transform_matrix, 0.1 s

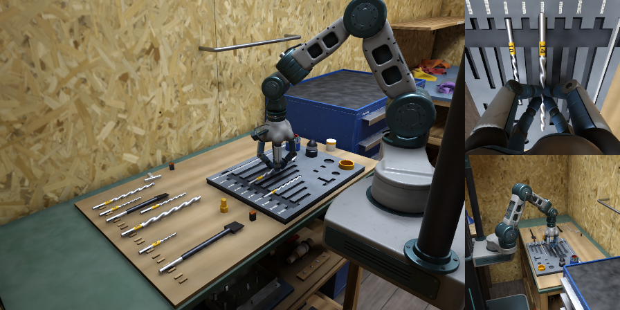R 456 -20 71, 0 -4 -100, 70 -71 3, 11, tips 0 -15 155, 15 0 155, 0 16 156, -15 0 155. Base. Camera -178 757 567, 67 -62 -42, -69 -73 -3
matrix: 0.710 0.704 -0.004 0.456 0.703 -0.710 -0.043 -0.020 -0.034 0.028 -0.999 0.071; gripper: 0.011; thumb: 0.000 -0.015 0.155; index: 0.015 0.000 0.155; middle: 0.000 0.016 0.156; ring: -0.015 0.000 0.155
base: 0.000 0.000 0.000

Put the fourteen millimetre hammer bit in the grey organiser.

matrix: 0.711 0.703 -0.001 0.457 0.702 -0.711 -0.046 -0.021 -0.033 0.032 -0.999 0.069; gripper: 0.000; thumb: 0.000 0.002 0.145; index: -0.011 0.000 0.138; middle: 0.000 -0.011 0.138; ring: 0.011 0.000 0.138
